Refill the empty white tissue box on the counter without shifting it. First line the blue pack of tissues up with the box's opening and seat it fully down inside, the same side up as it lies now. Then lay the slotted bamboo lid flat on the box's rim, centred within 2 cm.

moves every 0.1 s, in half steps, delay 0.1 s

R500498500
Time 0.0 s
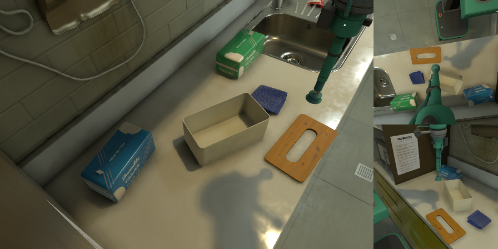C550 R565603351500600500439500421040e579516256

R492502498
R478506499
R455510498
R433516498
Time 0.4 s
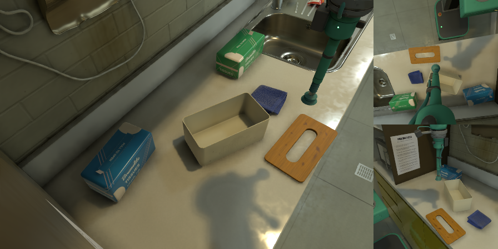C550 R561604351500600500439500421040e579516257

R415522496
R404526496
R400528495
R400528497
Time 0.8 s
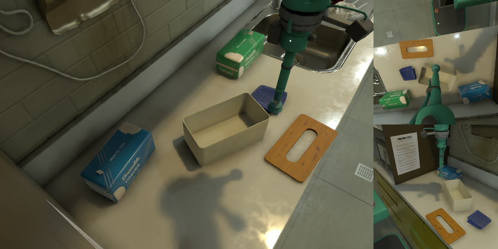C550 R542610350501600500439500421040e574518260

R400526495
R400526497
R400526495
R402526495
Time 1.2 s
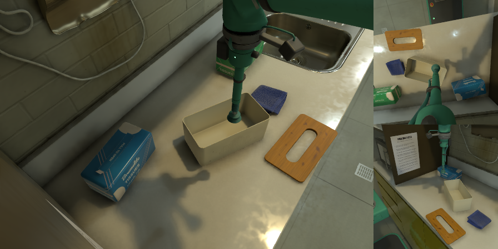C550 R520616350501600500439500421040e566521266

R402526497
R402528497
R400528495
R400526495
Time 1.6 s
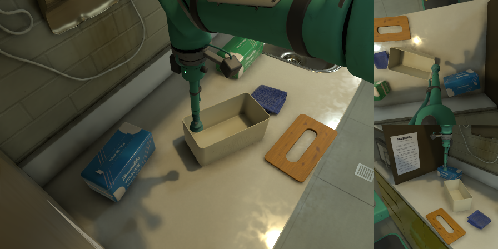C550 R498622349501600500439500421040e555526272

R402526495
R402526497
R402526497
R402526495
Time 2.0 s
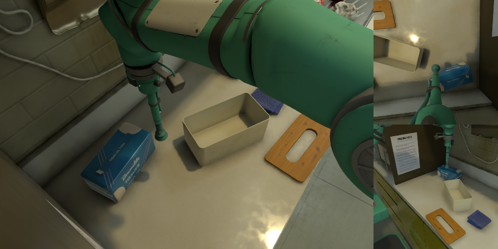C550 R476628348501600500439500421040e542535278

R407524494
R417522497
R434516499
R457510498
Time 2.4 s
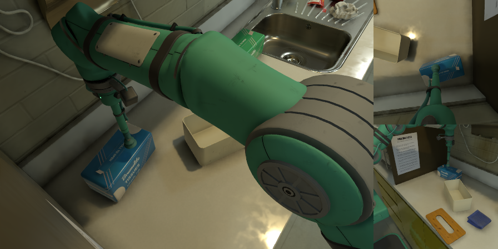C550 R457634348501600500439500421040e528547283

R478502499
hold
hold
hold
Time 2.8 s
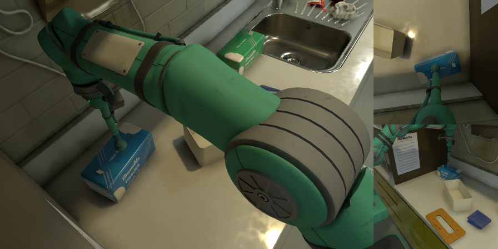C550 R452635348500600500439500421040e524551284

hold
R502498499
R504496499
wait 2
R502498499500500500460
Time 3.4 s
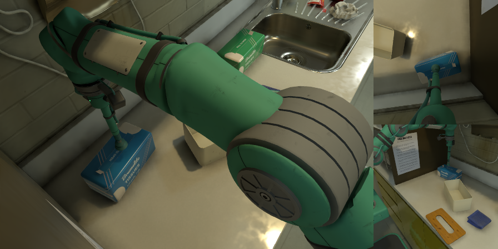C550 R453635348500600500439500421040e525551284

R503508497
R503522495
R503536495
R503542497
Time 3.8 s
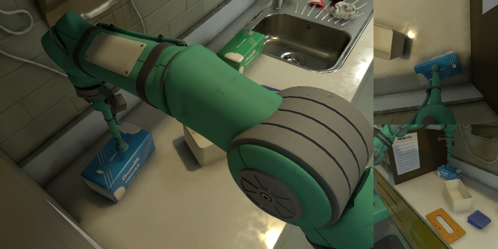C550 R453638347500600500439500421000e525551284

R502536499
R502526499
R502518500
R502514500
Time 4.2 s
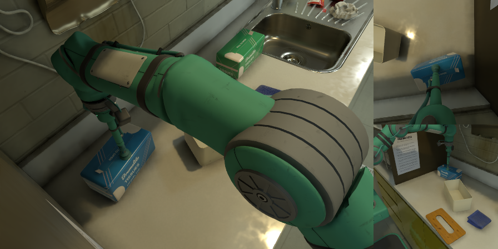C550 R453646347500600500439500421000e524552284

hold
hold
hold
hold
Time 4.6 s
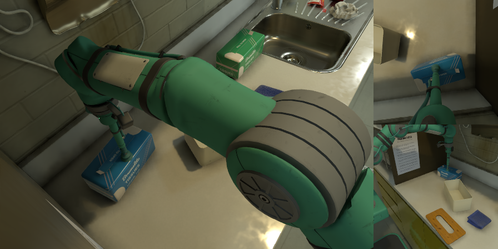C550 R453647347500600500439500421000e524552284

R500490502
R498476501
R498454501
R500438500
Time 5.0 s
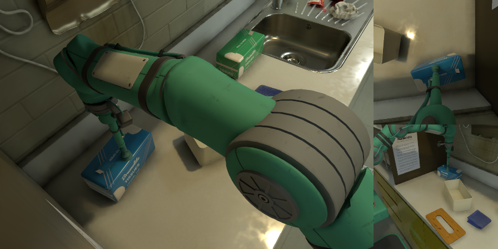C550 R453646347500600500439500421000e524552284

R500426500
R500426502
R500442502
R500462502
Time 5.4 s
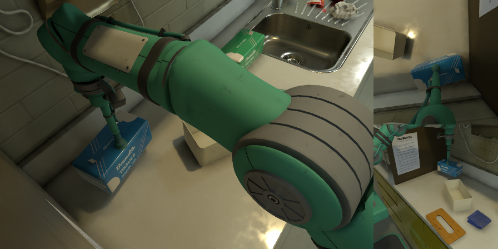C550 R453631346500600500439500421000e525549283

R500482502
R500494502
R500498502
hold
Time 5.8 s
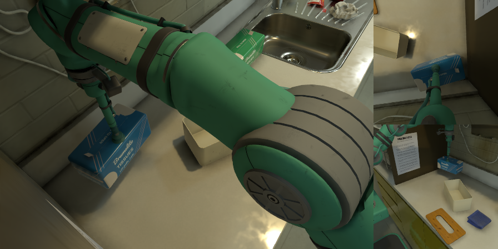C550 R453626347500600500439500421000e525549283

hold
hold
R498500501
R497502503
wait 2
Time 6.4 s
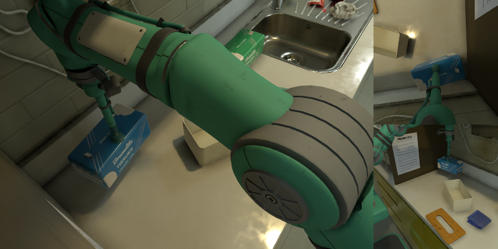C550 R453626347500600500439500421000e525550283

hold
R502484500
R505470503500502500500
R527456508500508500500
R552456514500512500500
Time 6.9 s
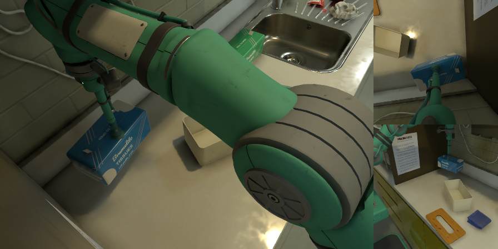C550 R454622347500600500438500422000e525549283

R575464520500518500500
R592484526500522500500
R598496528500524500500
R598498528500524500500
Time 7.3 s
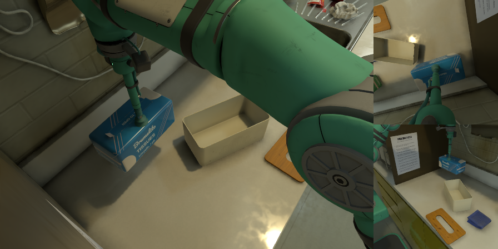C550 R472616352499600500427500432000e536540281

R598502528499524498500
R598502529499526498500
R596500527500526498500
R596500527500524498500
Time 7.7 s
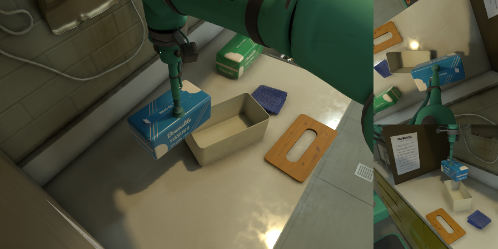C550 R493617357500600500415500447000e548533280

R598500529500524498500
R597500531500524500500
R588500527500522500500
R577500522500520498500
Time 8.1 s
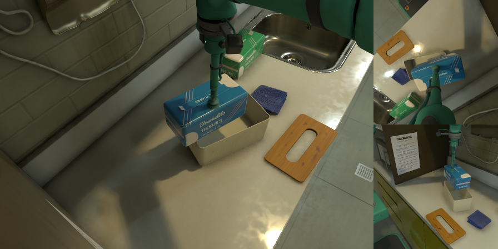C550 R515617363499600500407499463000e558529279

R554500517500514498500
R534498512500508498500
R515500506500504498500
R503500503
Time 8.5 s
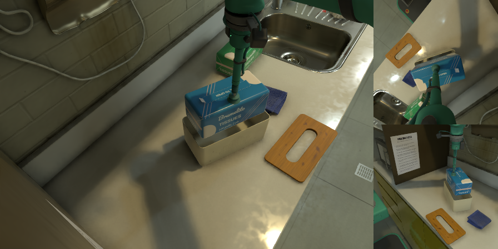C550 R525617366500600500404500472000e563528279

hold
hold
R500512502
R500526502
R500534502
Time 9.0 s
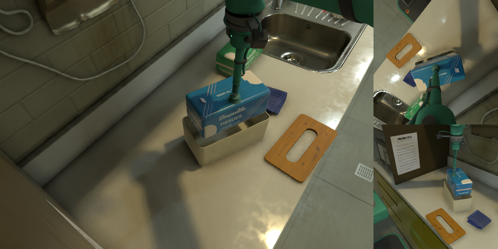C550 R526618366500600500404500472000e563528279

R498538501
R500550500
R500562500
R500570502
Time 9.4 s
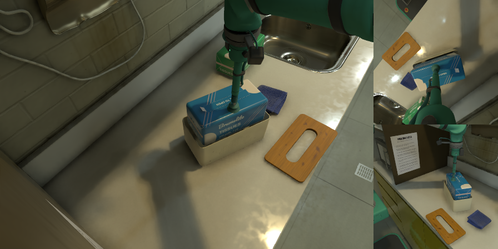C550 R525627366501600500404500472000e562529281

R500570502
R500554502
R500536502
R500524502
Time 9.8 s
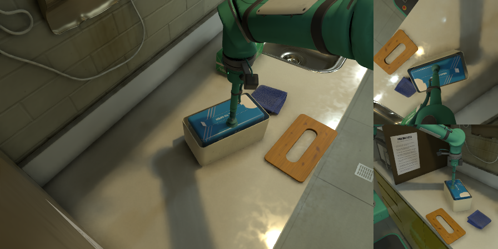C550 R525641366501600500404501472000e561532284

R500520500
R500510500
hold
hold
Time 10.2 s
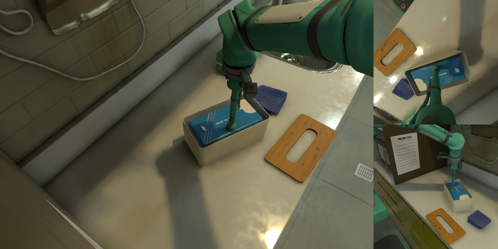C550 R525645366500600500404500472000e560532285

hold
R500498502500500500530
R500494502
R500484502
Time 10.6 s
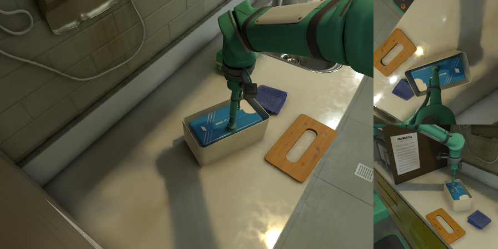C550 R526646366500600500404500472000e560532285

R500470502
R513454499
R529448501
R555462503
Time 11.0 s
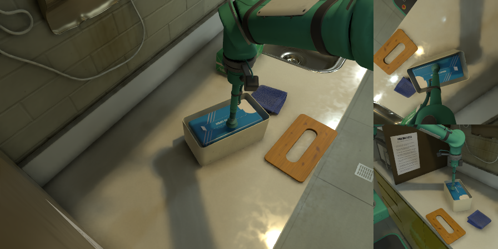C550 R526640367500600500404500472040e561531283

R577480506
R593492508
R597498507
R597506507
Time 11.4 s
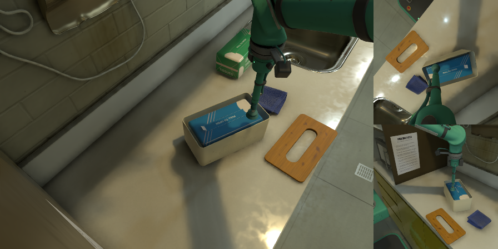C550 R542635368500600500404500472040e568528280

R593520506
R583542505
R571558505
R555566503
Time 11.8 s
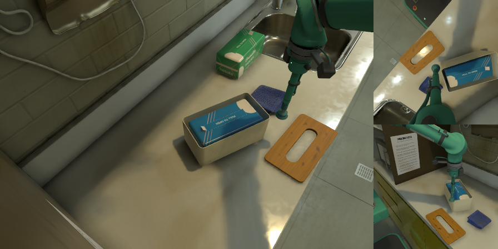C550 R562639369499600500404500472040e575527281

R538562503
R524546502
R515530499
R506512499
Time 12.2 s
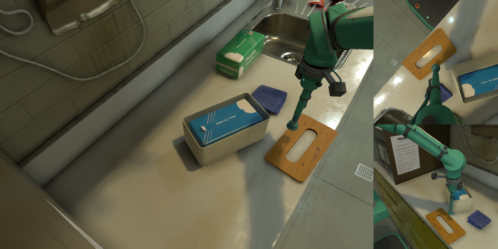C550 R571653370500600500404500472040e578531286

hold
hold
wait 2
R500496498
hold
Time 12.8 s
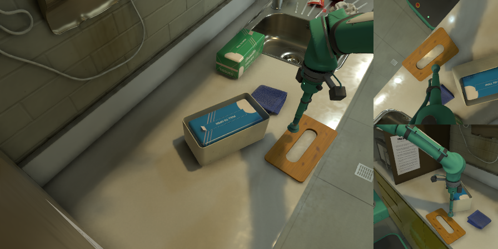C550 R572654370500600500404500472040e578531286

hold
R500498498
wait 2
R499510498500500500460
R499524498
R500538500
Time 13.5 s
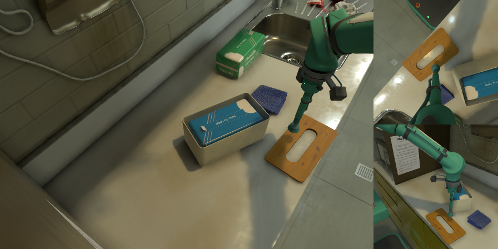C550 R572655370500600500404500472040e578531286

R502544500
R500540498
R500528498
R500520498
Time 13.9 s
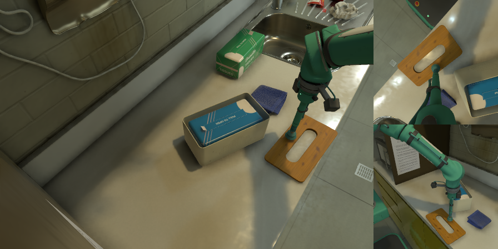C550 R572664370500600500404500472000e578534290

R500514500
R500514500
R500514500
hold
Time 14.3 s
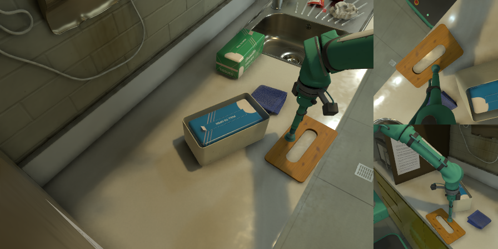C550 R572666370500600500404500472000e578535291

hold
R500500500
R500486500
R500460500
R500438502
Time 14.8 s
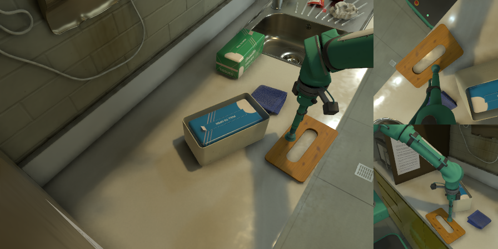C550 R572665369500600500404500472000e578534290

R500428502
R500426502
R500440502
R500462502
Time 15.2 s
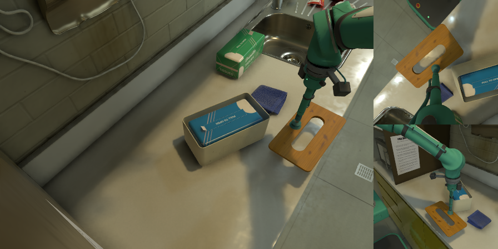C550 R572649370500600501404500472000e579530284

R500482502
hold
hold
hold
hold
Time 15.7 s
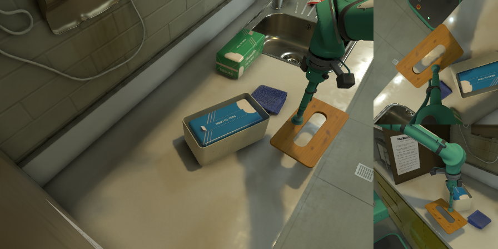C550 R572645370500600500404500472000e579529282

R500502502
hold
hold
R500500502
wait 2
R498484501
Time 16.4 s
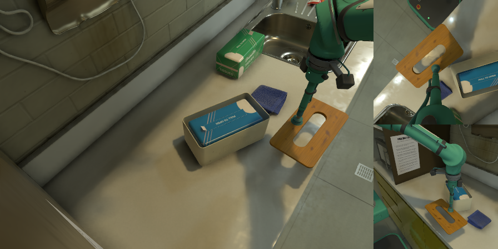C550 R572646370500600500404500472000e579529283

R493468503500502500500
R476450507498506500500
R454446514498508500500
R427458520498512500500
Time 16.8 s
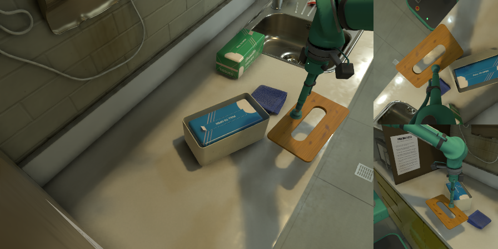C550 R568638371500600500403500475000e578528281

R409478521500518500500
R399492525500520500500
R397498525500520502500
R397502525500520502500
